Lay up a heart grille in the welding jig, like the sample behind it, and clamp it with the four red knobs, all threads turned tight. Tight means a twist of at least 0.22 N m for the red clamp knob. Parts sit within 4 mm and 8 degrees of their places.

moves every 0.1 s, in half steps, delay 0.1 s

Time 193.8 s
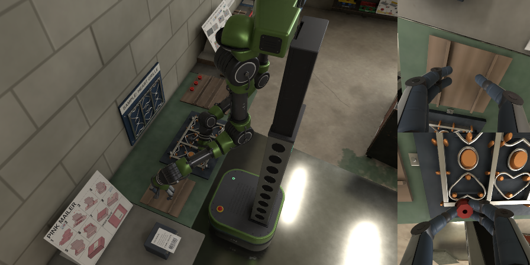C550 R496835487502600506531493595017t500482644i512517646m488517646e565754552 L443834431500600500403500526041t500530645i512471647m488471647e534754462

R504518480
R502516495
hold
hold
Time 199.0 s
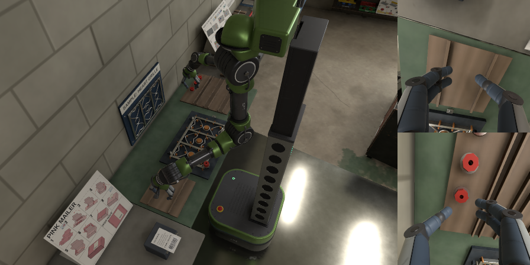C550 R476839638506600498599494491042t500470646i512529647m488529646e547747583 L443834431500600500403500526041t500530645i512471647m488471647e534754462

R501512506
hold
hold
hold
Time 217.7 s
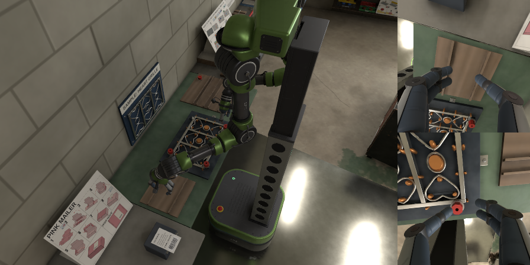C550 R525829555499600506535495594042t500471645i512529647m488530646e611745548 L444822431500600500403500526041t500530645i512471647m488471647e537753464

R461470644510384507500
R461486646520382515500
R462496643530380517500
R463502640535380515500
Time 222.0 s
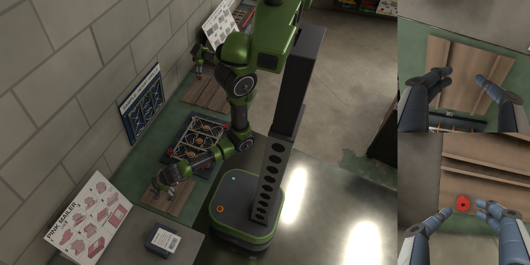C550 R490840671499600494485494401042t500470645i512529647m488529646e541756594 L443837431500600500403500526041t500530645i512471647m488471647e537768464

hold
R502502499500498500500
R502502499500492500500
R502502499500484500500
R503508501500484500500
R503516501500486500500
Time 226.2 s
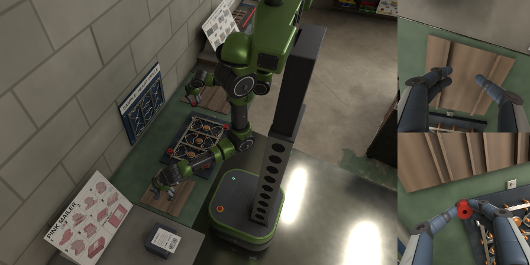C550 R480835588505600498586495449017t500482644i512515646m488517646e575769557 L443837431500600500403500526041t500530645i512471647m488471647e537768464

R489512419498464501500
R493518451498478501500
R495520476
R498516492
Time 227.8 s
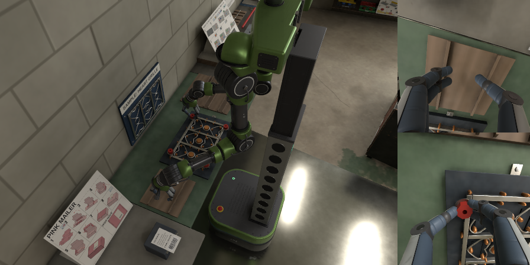C550 R477842572508600500596492473017t500482644i512515646m488517646e574769558 L443837431500600500403500526041t500530645i512471647m488471647e537768464

Rt500525489m500478490
hold
hold
Rt500513495i500488496m500488496 L501502511500502500500
R500502500t500500499i500500501m500500501 L501502526500506500500
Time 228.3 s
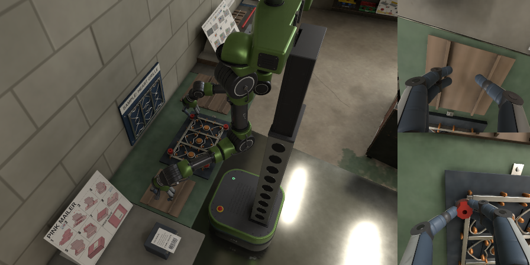C550 R477842572508600500596492473017t500482644i512515646m488517646e574769558 L443837431500600500403500526041t500530645i512471647m488471647e537768464

Rt500499500i500501500m500501500 L503502554499514498500
R500500500t500498500i500502500m500502500 L504502580499522498500
R501492502t500497500i500503499m500503499 L506502609499528498500
R503482501t500501500i500500499m500500499 L507502629499534498500
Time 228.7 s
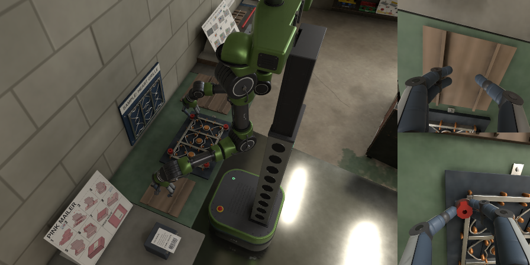C550 R477842572508600500596492473022t500479644i512518647m488519646e574769558 L444837439500600499406501533041t500530645i512471647m488471647e540768463

R503474503499498503500t500492501i500511500m500509500 L506500642499538498500
R505474502498498505500t500493501i500511500m500510500 L507502649501540497500
R505482502498498505500t500493501i500509500m500508501 L508502651500540496500
L508502651500540496500
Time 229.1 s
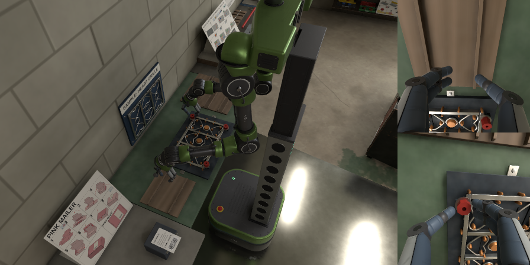C550 R478838572507600499596493474035t500474645i512526647m488526646e576769558 L445837462502600498415502552041t500530645i512471647m488471647e544768459

Rt500498500m500500501 L508502651499540498500
Rm500499500 L507502649499538498500
Rt500499500 L506502634501534497500
L505502612501530497500
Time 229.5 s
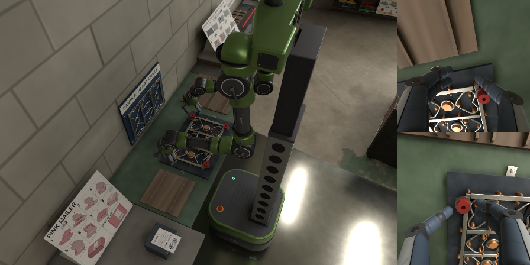C550 R478837572506600499596494474042t500470645i512529647m488529647e577769558 L446837488503600495430505571041t500530645i512471647m488471647e539768454

L505502582501522497500
L503504554502514499500
L502504528
hold
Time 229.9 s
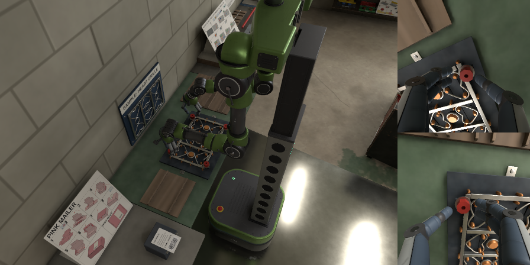C550 R478837572506600499596494474042t500470645i512529647m488529647e577769558 L447837504503600495441506581041t500530645i512471647m488471647e532769455

hold
L500500500500500500500
hold
hold
L502500499
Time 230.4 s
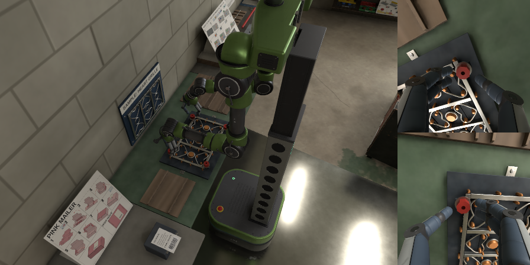C550 R478837572506600499596494474042t500470645i512529647m488529647e577769558 L447837506503600495442506581041t500530645i512471647m488471647e531769455

R502492499e500490500 L502492499e500490500
R502474499e500472500 L502476499e500472500
R502456499e500456500 L502456499e500456500
R502446499e500448500 L502446499e500448500
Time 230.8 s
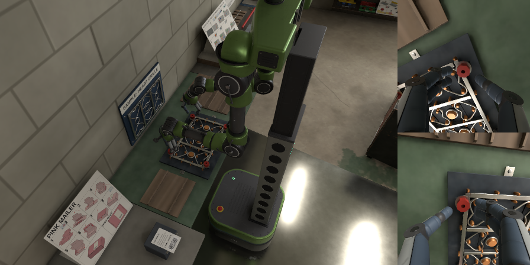C550 R478834572506600499596494474042t500470645i512529647m488529647e577768558 L447834506503600495442506581041t500530645i512471647m488471647e531768455

R502446499e500448500 L502446499e500448500
R502454499e500448500 L502454499e498448501
R500472500e498464501 L500472500e498464501
L500488500
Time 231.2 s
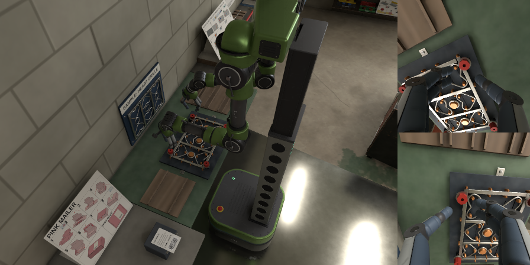C550 R478825572506600499596494474042t500470645i512529647m488529647e577759558 L447825506503600495442506581041t500530645i512471647m488471647e531758455

hold
hold
R502500499
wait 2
R502508499 L502508499
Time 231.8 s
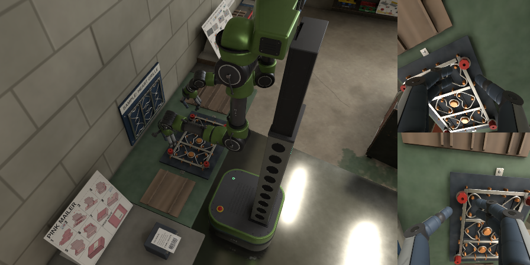C550 R478824572506600499596494474042t500470645i512529647m488529647e577756558 L447824506503600495442506581041t500530645i512471647m488471647e531756455

R502518499 L501518497
R499536498498500501500 L501536497
R498554496 L498554496
R498556496 L500556496
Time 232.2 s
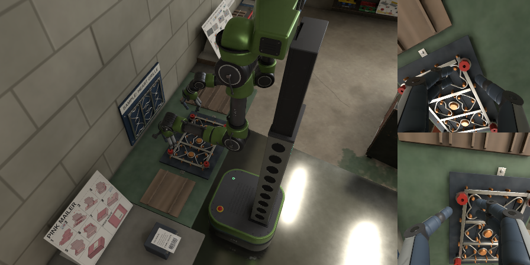C550 R478828572505600498596494474042t500470645i512529647m488529647e576756558 L447828506503600495442506581041t500530645i512471647m488471647e531756455

R500546496 L500546496
R501528497 L501528497
L502516499
hold
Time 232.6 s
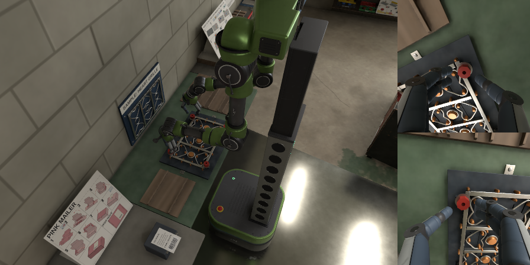C550 R478835571505600498596494474042t500470645i512529647m488529647e575756558 L446835505503600495442506581041t500530645i512471647m488471647e529756456

L502502499500502500500
hold
hold
R500510500 L503508501
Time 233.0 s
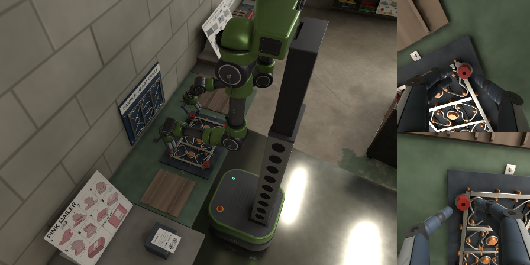C550 R478835571505600498596494474042t500470645i512529647m488529647e575756558 L446835505503600495443506582041t500530645i512471647m488471647e529756456

R500518500502502499500 L503516503
R500526500 L503524503
R499528498 L502528504
R497526499 L501526502
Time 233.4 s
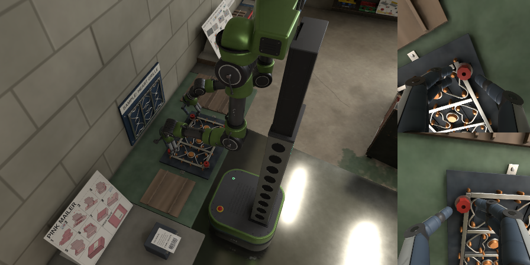C550 R478838571506600499596494473042t500470645i512529647m488529647e574756558 L447838505503600495443506582041t500530645i512471647m488471647e529756457

R500522500t500504500i500496500m500495500 L500522500t500497501i500505500m500504500
R500516500i500495500 L502516499t500496501m500505500
R503510501t500504500m500495500 L502510499t500495500i500506500m500505500
Rt500504500i500495500m500495500 L502506499t500494500i500506500m500505500
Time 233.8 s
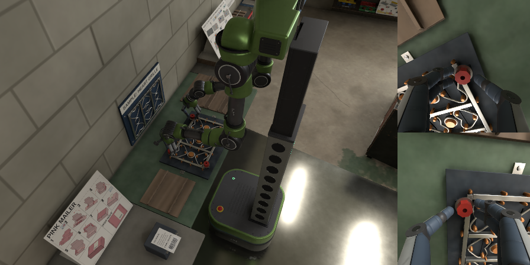C550 R477841571506600499596494473035t500473645i512526646m488525647e572756558 L447842506503600495443506582035t500527646i512475647m488474647e527756457

Rt500504500i500495500m500495500 Lt500494500i500506500m500505500
R502502499t500504500i500495500m500495500 Lt500495500i500506500m500505500
Rt500504500i500495500m500495500 Lt500494500i500506500m500505500
Rt500504500i500495500m500495500 Lt500497500i500501500m500505500
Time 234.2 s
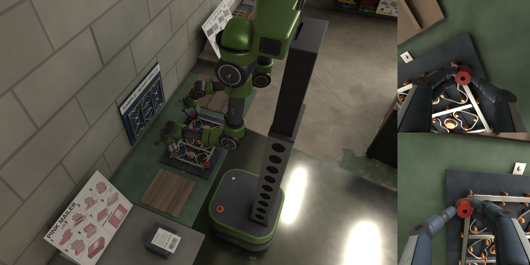C550 R477842571506600499596494473025t500478645i512520646m488520647e572756558 L447842506503600495443506582023t500521646i512480647m488480647e527756457

Rt500504500i500498500m500499500 Lt500500499i500500499m500505500
Rt500504499i500496499m500495499 Lt500493498i500507498m500504499
Rt500515494i500488495m500487495 Lt500482493i500516495m500511496
Rt500524488i500480492m500479491 Lt500477490i500520493m500515494
R500502500500514500500t500527486i500478490m500477489 L502502499500514500500i500518493m500515494
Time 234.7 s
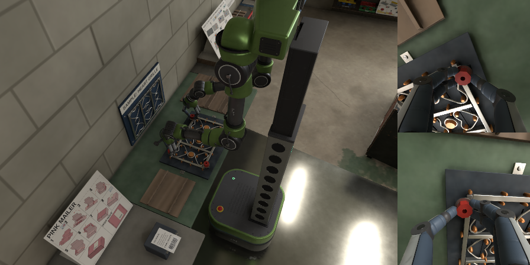C550 R477842571506600499596494473019t500481645i512518646m488517647e572756558 L447842506503600495443506582019t500519645i512482647m488483647e527756457

R502500499500540500500i500478491m500477490 L503502501500538500500i500518493
R503500501500568500500 L504500500500566500500
R503500501500594500500 L504500500500588500500t500477489i500521492m500517493
R503500501500610500500 L504500500500604500500t500479491i500518493m500515494
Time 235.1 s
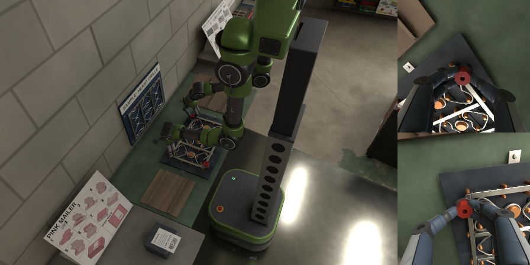C550 R477842572506600497586494449018t500482644i512517646m488517646e571756558 L447842506502600494465507593018t500518645i512482647m488483646e526756458

R503500501502624499500 L504500500502618499500t500478490i500519492m500516493
R503500501502634499500 L504500498502628499500t500480491i500518493m500515494
R504500500502640499500 L504500498502634499500
R504500500502642499500 L504500498500636500500
